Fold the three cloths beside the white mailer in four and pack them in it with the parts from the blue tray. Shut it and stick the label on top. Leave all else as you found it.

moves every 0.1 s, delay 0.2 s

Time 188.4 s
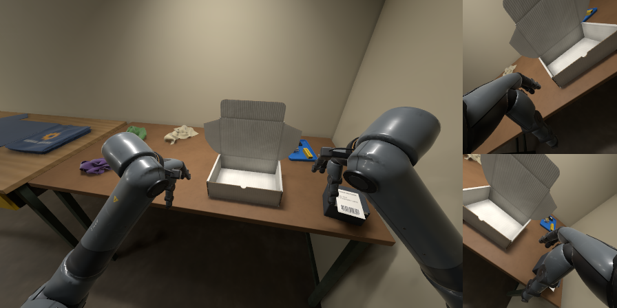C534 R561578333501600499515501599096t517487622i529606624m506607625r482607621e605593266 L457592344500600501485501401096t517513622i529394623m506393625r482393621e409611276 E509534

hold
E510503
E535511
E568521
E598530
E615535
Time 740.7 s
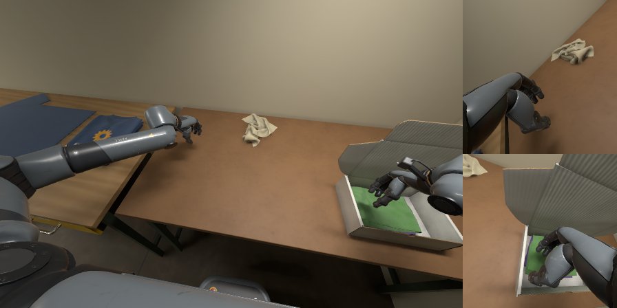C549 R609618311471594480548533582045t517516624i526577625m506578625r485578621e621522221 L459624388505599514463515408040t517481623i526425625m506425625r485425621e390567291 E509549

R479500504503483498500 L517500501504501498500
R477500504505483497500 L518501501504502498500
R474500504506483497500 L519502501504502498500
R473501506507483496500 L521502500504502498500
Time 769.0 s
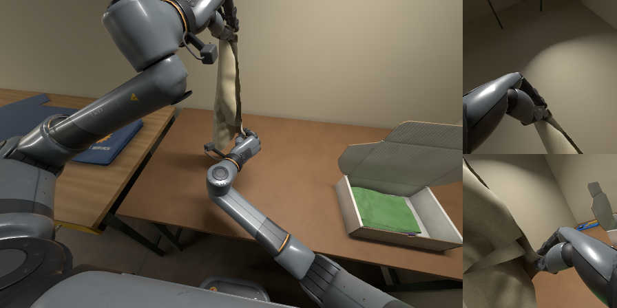C549 R514601365493529595592465517000t516540625i524551625m506550626r487548621e557619257 L496523366541558570470581450000t516466624i524451624m506448627r487452621e396565299 E509549

R527495495495495483500e541495497 L482515503499501501500
R524494496495495482500 L483515503498502501500
R522494496495495482500 L484515503498502501500
R519494496495494483500 L485516502498501501500
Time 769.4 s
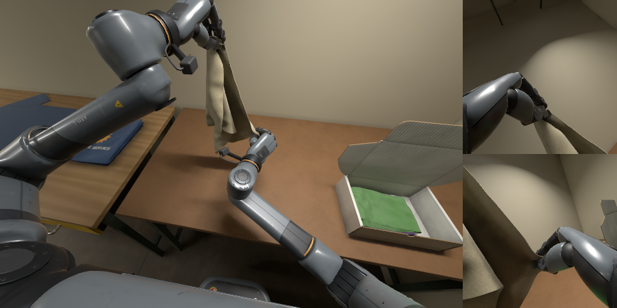C549 R525599363494537593581447526000t516540625i524551625m506550626r487548621e573617255 L489528367542560568469580449000t516466624i524451624m506448627r487452621e389567290 E509549

R517494496494493485500 L487517501497501502500
R516494497494492486500 L488517501496502503500
R516494497493491485500 L488518501496502503500e488491483
R514493497493491485500 L489518501496502503500e489492484
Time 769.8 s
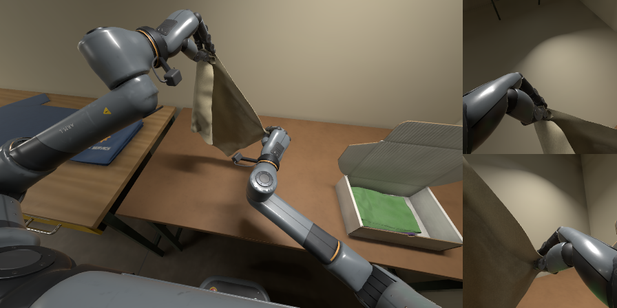C549 R533597362496546589562432539000t516540625i524551625m506550626r487548621e586614252 L483535368542564565466577447000t516466624i524451624m506448627r487452621e384567283 E509549

R513493496493491486500 L489519500496502503500e490491485
R512493496493491486500e529481497 L490520500496502503500
R511493496493490485500 L490521500496503502500
R510492496493490485500 L491521500496503502500
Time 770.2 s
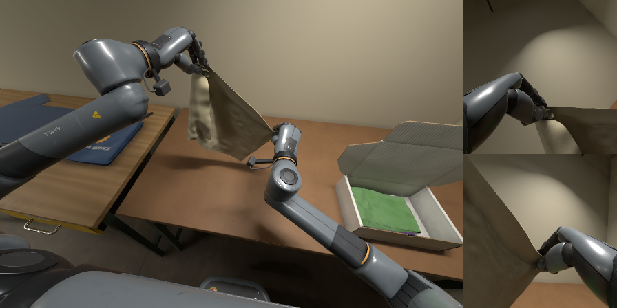C549 R539594360495556582540425553000t516540625i524552625m506550626r487548621e598607250 L478544368541569560460572443000t516466624i524451624m506448627r487452621e380563276 E509549

R509493495493491486500 L491523499496502503500
R508492495493491486500 L491523498496502503500
R507491495492492486500 L492524498496502503500
R506490495490494491500e519471507 L492525498494503505500t503477492
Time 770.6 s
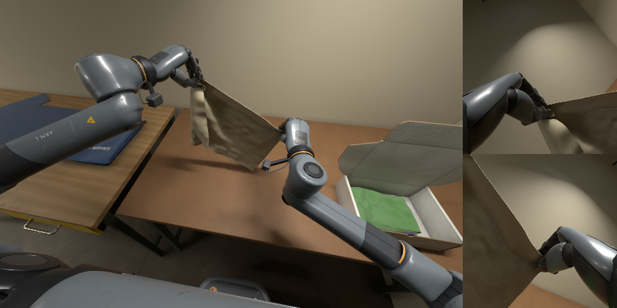C549 R543592358497567575512426566000t516541625i524552625m506550626r487548621e609597249 L474555367541574553455567441000t516465624i524452624m506450626r487452621e377560271 E509549

R506490495487497496500 L493526497492503507500
R506489493485500498500 L493527495491503508500
R505488491484501499500 L494529492491503508500
R503488490483502500500 L494530490490504508500
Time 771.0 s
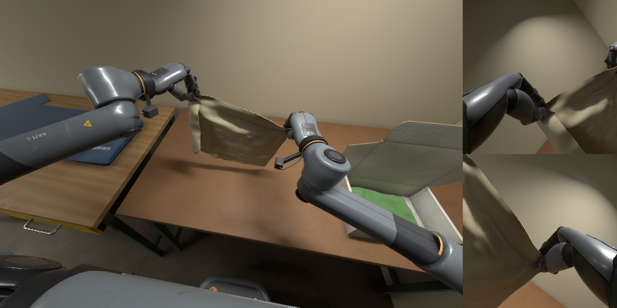C549 R546588355500579561501439579000t516541624i524552625m506550626r487548621e616586252 L471567366536583543447556436000t516465624i524451624m506451625r487452621e376551268 E509549

R502488490484502501500 L494531489490504508500
R502489491487501501500 L495526491492503507500
R502492493490501500500 L496519494495502506500
L498510497497501503500
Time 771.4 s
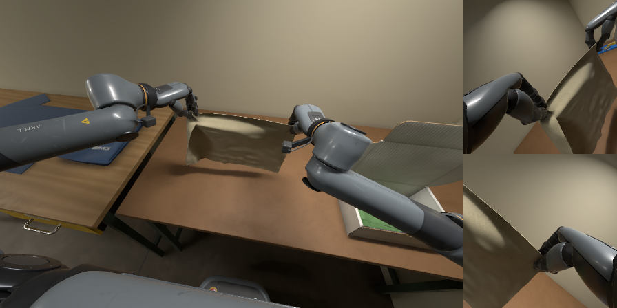C549 R547583350500591542503458591000t516541624i524552625m506550626r487548621e617579258 L468580361528591530438541433000t515464624i524451624m506451625r487452621e376542267 E509549

Lm500508496
L499501500
R502500501500500500500
hold
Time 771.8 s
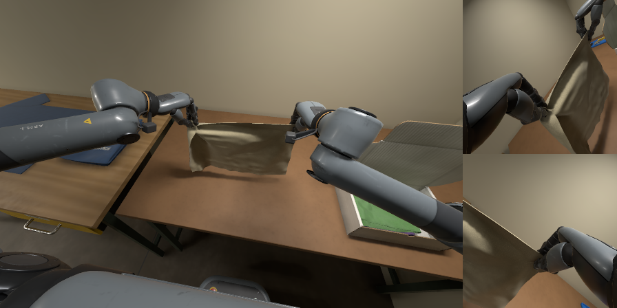C549 R547582349501592538503462592000t516541624i524552625m506550626r487548621e617577260 L468582360527593527437538432000t515464624i524451625m506450626r487452621e376542267 E509549

R502500500
Li499512495
hold
hold
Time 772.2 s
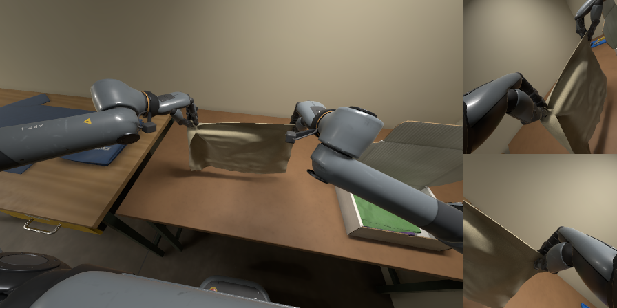C549 R547582349501593538503462593000t516541624i524552625m506550626r487548621e617577259 L468582360527593527437538432000t515464624i524451625m506450626r487452621e376542267 E509549

hold
hold
hold
hold
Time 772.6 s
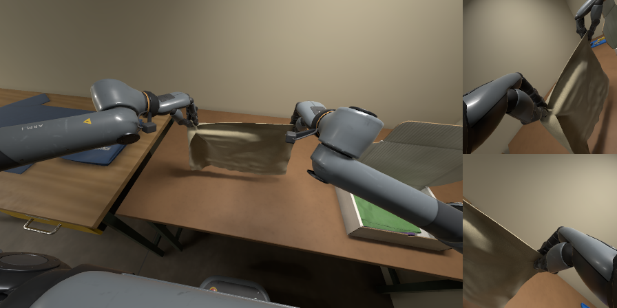C549 R547582349501593538503462593000t516541624i524552625m506550626r487548621e617577259 L468582360527593527437538432000t515464624i524451624m506450626r487452621e376542267 E509549

hold
hold
hold
hold
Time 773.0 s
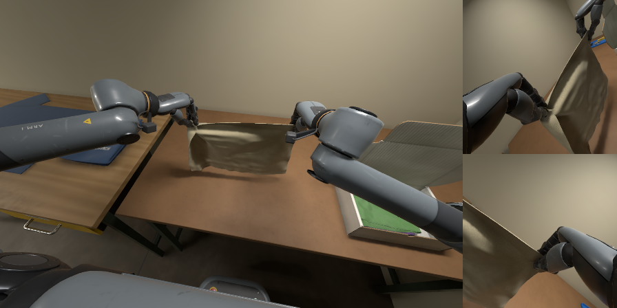C549 R547582349501593538503462593000t516541624i524552625m506550626r487548621e617577259 L468582360527593527437538432000t515464624i524451624m506450626r487452621e376542267 E509549

hold
hold
hold
hold
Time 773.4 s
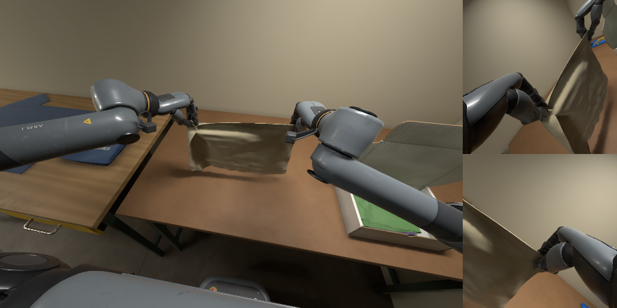C549 R547582349501593538503462593000t516541624i524552625m506550626r487548621e617577259 L468582360527593527437538432000t515464624i524451624m506450626r487452621e376542267 E509549

hold
hold
hold
hold
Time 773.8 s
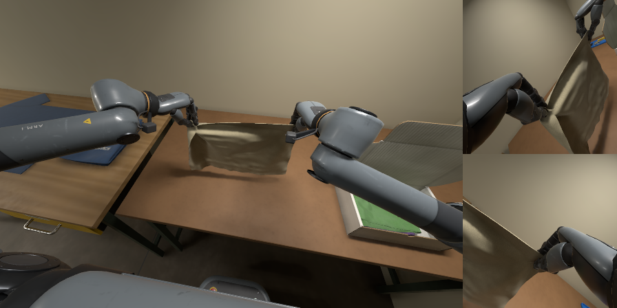C549 R547582349501593538503462593000t516541624i524552625m506550626r487548621e617577259 L468582360527593527437538432000t515464624i524451624m506450626r487452621e376542267 E509549

hold
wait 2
R499494502504500500500 L500501503502499500500
R497487505508500500500 L502503505504497498500
R494480507512501500500e498500505 L505505507505496496500
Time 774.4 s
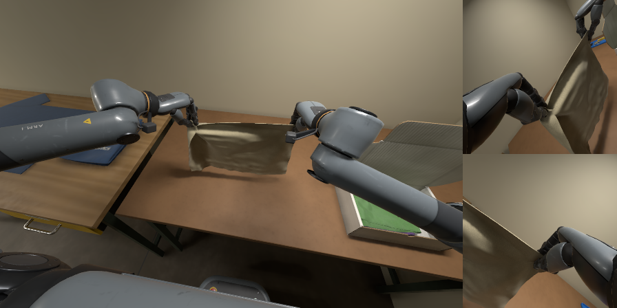C549 R547581349501592540503460592000t516541624i524552625m506550626r487548621e617577260 L468582361527592528437539433000t515464624i524451624m506450626r487452621e376543268 E509549

R491476509515501499500 L507505508507495495500
R489473510517500499500 L507504507507495494500
R489474509517499498500 L507503505507495494500
R490473509515496495500 L507502503507495495500
